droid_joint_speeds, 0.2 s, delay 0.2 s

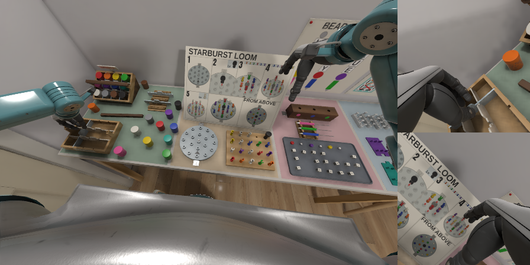R joints 65 42 -35 123 49 -108 50, 495 -222 261, 0 0 -100, 100 0 0, 96, tips 15 -12 123, 21 106 124, 4 106 125. L joints 60 81 -76 112 43 -95 126, 379 533 67, -2 6 -100, 0 -100 -6, 13, tips 15 -33 124, 22 -61 126, 4 -61 125. Torso joints 295. Base. Camera 139 8 533, 49 6 -87, 11 -99 0

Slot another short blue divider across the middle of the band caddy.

[0.00, 0.00, 0.00, 0.01, 0.00, 0.00, 0.00, 0.00, 0.000, 0.000, 0.000, 0.000, 0.000, 0.000, 0.000, 0.000, 0.000, 0.08, -0.17, 0.05, 0.13, -0.13, 0.07, -0.47, 0.86, 0.000, 0.000, 0.000, 0.000, 0.000, 0.000, 0.000, 0.000, 0.000, 0.000, 0.000, 0.000, 0.00]
